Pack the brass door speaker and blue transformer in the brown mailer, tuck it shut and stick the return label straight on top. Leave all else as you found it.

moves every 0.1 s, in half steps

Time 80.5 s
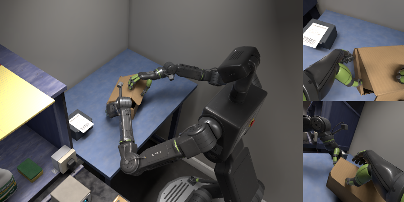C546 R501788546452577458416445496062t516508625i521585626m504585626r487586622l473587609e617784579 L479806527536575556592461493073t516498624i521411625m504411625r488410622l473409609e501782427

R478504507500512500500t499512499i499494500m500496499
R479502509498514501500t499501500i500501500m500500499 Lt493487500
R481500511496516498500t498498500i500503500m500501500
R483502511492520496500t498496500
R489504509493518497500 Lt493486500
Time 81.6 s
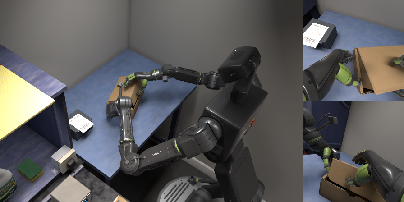C546 R494790549447576463416448513062t517508624i521584626m504584625r487585622l473586609e613788574 L479806527536575556592461493072t516497624i521410625m504411625r488410622l473409609e501782427

R489514505t495504499
R497520502t495504500
R507520500500502500500t495503500i500501500m500501500l499501500 Lt492484500
R518514498500504500500
R527510497501506502500l500501500 Lt492483499
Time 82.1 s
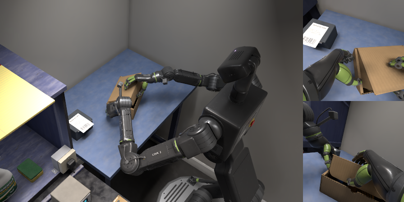C546 R496794549446576465416448515062t513509624i521585626m504586626r487587622l472588609e614790573 L479806527536575556592461493071t516497625i521411625m504411625r488410622l473409609e501782427

R531506496501508502500t499502501
R531508496500508500500 Li501501501
R526520495499508498500t502500501
R515530497t503498500 Lt492482499
R506534498r500496500
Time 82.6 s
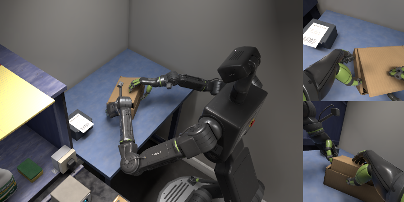C546 R501798548444576468417447520062t514509625i521585626m504586626r488588621l473588609e621795570 L479806527536575556592461493071t516497625i521411626m504411625r488410622l473409609e501782427

R503532501m500498500
R501528502r500496500 Lt491482498
R501522502m500500499
R501520502m500501500 Li501502499
R500516500
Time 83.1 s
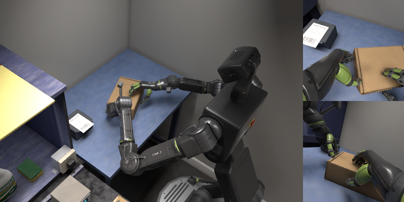C546 R502805548444576468417447520062t515508625i521585626m504585625r488586621l473588609e623797568 L479806527536575556592461493070t514496624i521411625m504411625r488410622l473409609e501782427

R500508500
Lt494483498
Lt494483499
Rr499497501
R500506500 L503514501
R500512500 L503512501
R503514493501504497500 L503512498498504504500t494484499i500501501
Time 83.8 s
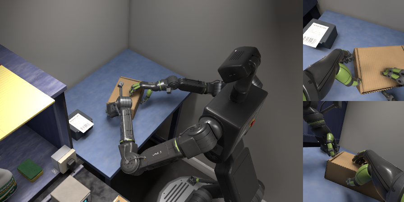C546 R502805548443576468418446520062t515508625i521585626m504586626r488587622l473588609e623797568 L480806527536575556592461493069t514494624i521411625m504411625r488410622l473409609e501782427

R508514483499510496500 L503512493498510504500
R514512471498514497500r498494500 L504512488498516504500t494486499i500502501
R522510461498518497500r499491500 L505512482498520504500i500501500
R526508456498522497500m500497500r500489500e513548422 L509504482499522503500t501501501
R528508455498524497500r500488500 L509496482501522502500t505512501i500499499
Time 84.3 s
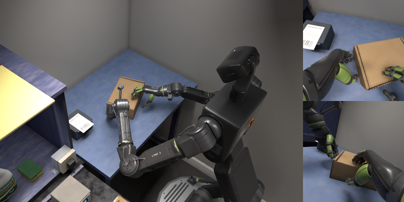C546 R505806542438576478422446532063t515508625i521585626m504588626r487592622l473588609e627808553 L481808524543576549590462480055t509482624i521412626m504411625r488410622l473409609e501781423

R527508458497524495500m500496499r500487499 L511496483501524502500t506513501i500499500
R525508459497524495500m500496499r500486499e509524427 L509496484501524502500t504509500e494484484
R522510461498522497500m500496500r501486499e510516443 L508498487500522500500
R518510469498518497500m500497500r501486499e507512450 L507498493498518501500
R514500478495512496500m500497500r501486500e501506473 L506490494498512501500t500501500
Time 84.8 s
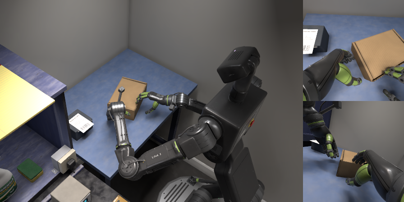C546 R511806532435576491430446547062t515508625i521585626m504586625r487589621l473588609e629815534 L483808520552576539584462462069t515495624i521411626m504411625r488410622l473409609e500778420

R510486486r500485500e491498508 L501476490
R506466494t500504500i500496500m500501500r500497500l500496500e481490539 L496464486501500502500t500488500i500511500m500512501r500512500l500513501
R505442497r500504500e467480558 L493454478503500508500t500488500
R503434515496500501500t500502500i500499500m500499500r500502500e466474564 L491460472504498517500t500489500i500511500m500512500r500512500l500511500
R498446547494502502500t501511499i500495500m500493500e476474562 L488478472506498527500t500491500i500510500r500507500l500507499
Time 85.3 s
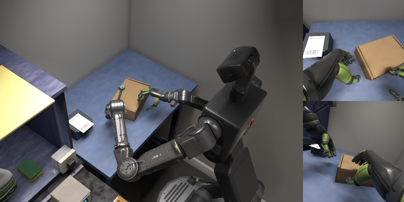C546 R512796532436576491431448550057t515511625i521582626m504585625r487585622l473584609e624811544 L481799515547579540586469460047t515484625i521422626m504423626r488422622l473422610e499774414

R492460575491502501500t500504500i500497500m500499500 L484490472507498532500t500492500i500506500m500506500r500505500l500503500
R491472590491500501500t501513498i500493499m500497499 L478496474508498533500t500497500i500505500m500505500r500505500l500503500
R491476595491500501500t500495500i500502500m500501500 L474500472506498534500m500501500
R489476596491502501500 L470504470506498534500t500494499i500505499m500502499
R491478590491502501500 L467504469504498535500t500498500i500501500m500501500
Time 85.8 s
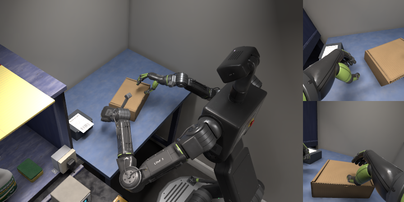C546 R509788555436575485432452555050t515516624i521580626m504581625r487582621l473584609e622803560 L473799507520587545592500460033t515477624i521431625m504428625r488429622l473427609e502772402

R491480580493500500500 L467504469503498534500i500499500
R496484565496500501500 L469504468501500533500
R498488547 L466506467499500534500t500501500
R501494526498502501500 L466506467500498536500
R501496509 L466506467499498534500
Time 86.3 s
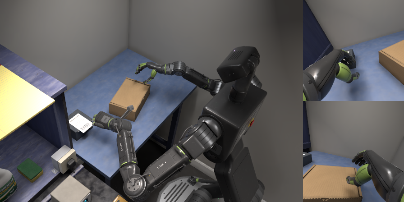C546 R507785571436574482432455558054t515513624i521581626m504581625r487582621l473584609e623797568 L461801498490588546587531461032t515476625i521430625m504429625r488429622l473427609e507771392

L466506467496500534500
L464506468494500535500
R503498501 L466508470492500534500
L467508472492500534500
L474508479492500532500e513514494
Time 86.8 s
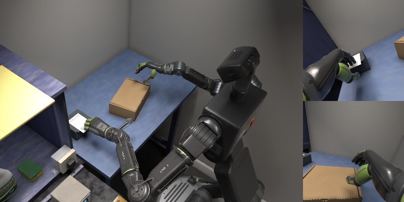C546 R506784571435574482432455558054t515513624i521581626m504581625r487582621l473584609e623797568 L450803490462583541572555458032t515477624i521430625m504429625r488429622l473427609e512773387

L484510487493500529500
L492508496494500523500
L497506499494500516500
L501502502497500509500
hold
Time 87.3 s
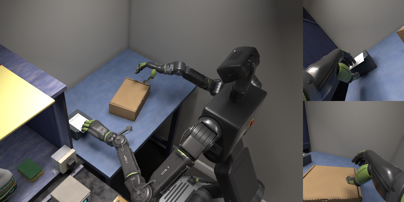C546 R506784571435574482432455558054t515513624i521581626m504581625r487582621l473584609e622797568 L447805488447576537561565454032t515477624i521430625m504429625r488429622l473427609e514777388

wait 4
R503498498
hold
hold
hold
R490500507502500499500
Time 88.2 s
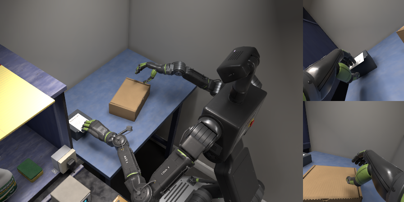C546 R506785571436574482432455558054t515513624i521581626m504581625r487582621l473584609e622797568 L447805488447576537561565454032t515477624i521430625m504429625r488429622l473427609e514778388

R474504515502500496500
R456508524502500496500
R442512532504500495500
R430514539507500493500
R423514544509500492500
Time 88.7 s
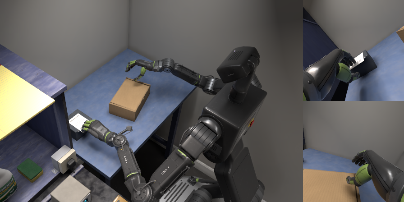C546 R490788579440579485429456555054t515513624i521581626m504581625r487582621l473584609e610792569 L447805488447576537561565454032t515477624i521430625m504429625r488429622l473427609e514778388

R421514543507502493500
R421516541507502493500
R427518539507500493500
R438522534506500494500
R464534522505502497500
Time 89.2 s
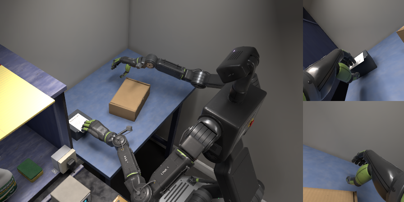C546 R470794590446584490426459553054t515513624i521581626m504581625r487582621l473584609e591779568 L446805488447576537561565454032t515477624i521430625m504429625r488429622l473427609e515778388

R488544508
R502542503
R509530499
R519514492500504500500e515516497
R530504487500510500500e525528498
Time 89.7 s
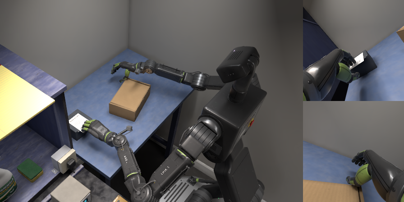C546 R472803589446584492427458554053t515513624i521581626m504581625r487582621l473584609e591782565 L447805488447576537561565454032t515477624i521430625m504429625r488429622l473427609e515778388

R540500481500512500500e531538492
R545500477500514500500e533542485
R546498479500514500500t500498500
R546498479500514500500
R545498477500514500500e531528489
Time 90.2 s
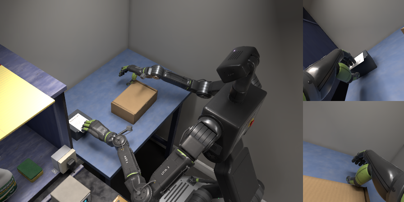C546 R484803584445584500435458564053t515514624i521581626m504581625r487582621l473584609e600793562 L447805488447576537561565454032t515477624i521430625m504429625r488429622l473427609e515778388

R545498477500514500500t500497500e531520499
R540498481500512500500e525516498
R531498484500510500500e516514492
R511484495t499498500
R496468505
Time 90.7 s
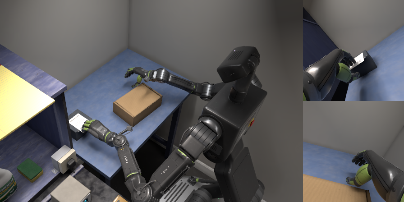C546 R490801580445584504441458569055t515511624i521581626m504581625r487582621l473584609e606797561 L447805488447576537561565454032t515477624i521430625m504429625r488429622l473427609e515777388

R496446505498498501500t500500501
R508432497495494503500t500501500
R532434476490484507500
R552448456486476512500
R562468449488474515500
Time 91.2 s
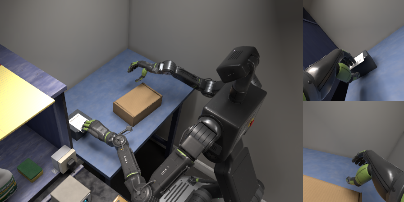C546 R497786574440580490435459564054t515512624i521581626m504581625r487582621l473584609e609794566 L447805488447576537561565454032t515477624i521430625m504429625r488429622l473427609e515778388

R563484453494474516500
R551494468496480512500e563510516
R538498484498488508500e547502517
R521500496e527500508
Re508500502
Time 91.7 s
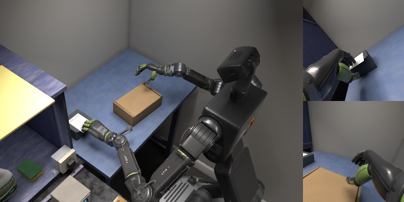C546 R507785568436574481431455557054t515512624i521581626m504581625r487582621l473584609e623797569 L447805488447576537561565454032t515477624i521430625m504429625r488429622l473427609e515778388

hold
hold
R505500497500502500500 L497498507
R507500496500506500500 L487498513
R512498504498512501500 L479500519
R520496516500514500500 L478500522
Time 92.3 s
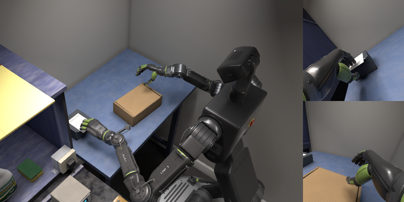C546 R508785568435574484434455560054t515512624i521581626m504581625r487582621l473584609e623798567 L443806491447576537561565454032t515477624i521430625m504429625r488429622l473427609e513779391

R522498519500512500500 L482500519
R519498514500510500500 L487498513t500495500i500505500m500505500r500505500l500504500
R511498509 L496494505
L504494499t500495500i500506500m500506500r500505500l500505500
L505492497t500495500i500506500m500506500r500505500l500505500
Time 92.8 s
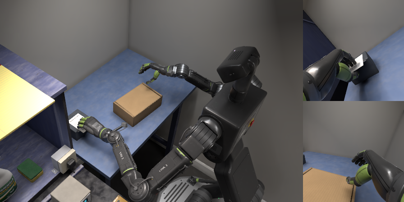C546 R511785571434574489439455565054t515512624i521581626m504581625r487582621l473584609e625800566 L440806493447576537561565454022t515472624i521435626m504435626r488434622l473431609e512780394

L505492497t500496500i500506500m500506500r500505500l500505500
L508494497t500496500i500506500m500506500r500505500l500506500
L508494497t500495500i500506500m500506500r500505500l500506500
L506492498t500495500i500506500m500506500r500505500l500506500
L506494498t500495500i500507500m500500499r500505500l500506500
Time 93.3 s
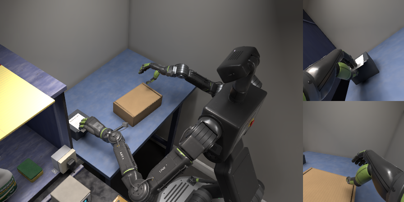C546 R511785571434574489438455565054t515512624i521581626m504581625r487582621l473584609e625800566 L441804493447576537561565454008t515466625i521443626m504443626r488442622l472441609e512779393

Lt500494500i500501500r500506500l500506500
L504498499t500493499r500505500l500505500
Lt500495499i500507498m500501500r500506500l500505500
Lt501493498i499512497m500503500r500502499
Lt501493497r500503498
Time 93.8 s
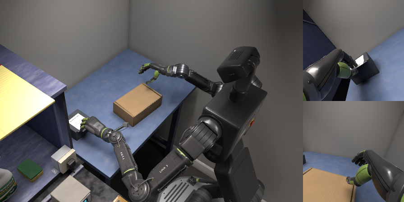C546 R511785571434574489438455565054t515512624i521581626m504581625r487582621l473584609e625800566 L442804492447576537561565454005t515463625i522444627m504443625r488448623l472449610e512779393

Lt501492497i499509497m500502499r500503498
L502498499r500501499
L502486499t501492498i499509497
L501472502t501491498i499510497m500501500r500501500
L501460504t501492497i499510496r500501500l500501500
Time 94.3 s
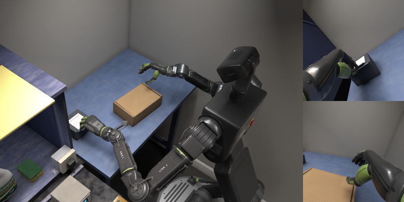C546 R511785571434574489438455565054t515512624i521581626m504581625r487582621l473584609e625800566 L441801493447576537561565454000t515460624i521447626m504445624r487449621l472449610e511778393

L501452504t501491497i499511496m500502500
R504498499 L499444506
L494438506t501491497i499507498m500503499r500501500l501501500
L494436509e477466506
L497438509
